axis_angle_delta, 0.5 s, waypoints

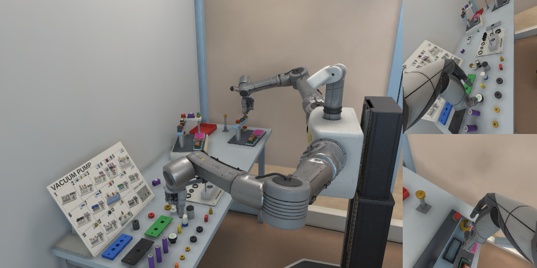R 528 -755 926, 5 20 -98, -16 -97 -21, 23, tips 15 24 123, 17 78 124, 7 47 80, -11 43 70. L 545 376 932, 0 0 -100, -59 81 0, 18, tips 15 -27 134, 17 -75 135, 7 -47 80, -11 -44 71. Base. Camera 145 1240 1583, 31 -88 -36, -95 -31 -5

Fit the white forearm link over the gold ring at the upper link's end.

right position: 0.0 0.1 5.0; rotation: 0.32 0.80 0.51 0.1; gripper: 2.2; thumb: 0.0 0.1 0.0; index: 0.0 -0.1 0.0; middle: 0.0 0.0 0.0; ring: 0.0 0.0 0.1
left position: 0.0 0.0 0.0; gripper: 1.8; thumb: 0.0 0.0 0.0; index: 0.0 0.0 0.1; middle: 0.0 0.0 0.0; ring: 0.0 0.0 0.0
base: 0.0 0.0 0.0
